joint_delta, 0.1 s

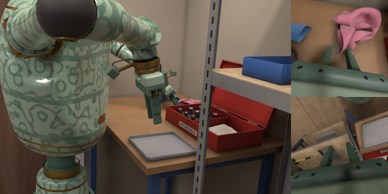R joints 113 50 -107 137 -120 87 -148, 358 -163 196, 18 10 -98, -50 87 0, 38. L joints 115 116 -142 109 -161 38 51, 314 612 21, 55 32 -77, 49 -87 -1, 36. Torso joints 371. Base. Camera 512 -934 449, -22 94 -25, 97 24 5

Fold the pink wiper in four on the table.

L499500502501501501499464 B500500500
